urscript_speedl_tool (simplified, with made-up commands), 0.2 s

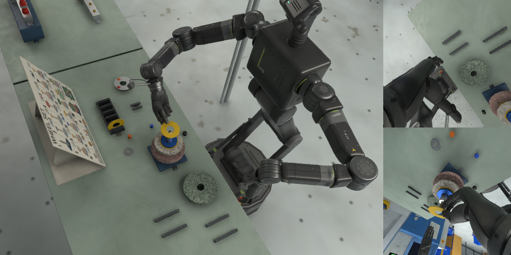R 33 1233 860, 49 14 -86, -7 99 12, 0, tips 15 40 124, 24 53 125, 6 53 125, -10 42 56, -22 42 51. L 319 1247 606, -43 65 62, -32 -76 57, 96, tips 15 31 111, 21 -125 111, 4 -125 113, -13 -125 109, -30 -120 89. Base. Camera 2294, 9 82 56, 99 -11 0

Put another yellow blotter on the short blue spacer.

right: speedl(in_tool([0.003, 0.013, 0.001, -0.14, 0.00, 0.02]), a=5)
right: rq_move(255)
right: set_thumb([0.000, 0.000, 0.000])
right: set_index([0.000, 0.000, 0.000])
right: set_middle([0.000, 0.000, 0.000])
right: set_ring([0.000, 0.000, 0.000])
right: set_little([0.000, 0.000, 0.000])
left: speedl(in_tool([0.000, 0.000, 0.000, 0.00, 0.00, 0.00]), a=5)
left: rq_move(0)
left: set_thumb([0.000, 0.000, 0.000])
left: set_index([0.000, 0.000, 0.000])
left: set_middle([0.000, 0.000, 0.000])
left: set_ring([0.000, 0.000, 0.000])
left: set_little([0.000, 0.000, 0.000])
set_base([0.000, 0.000, 0.00])
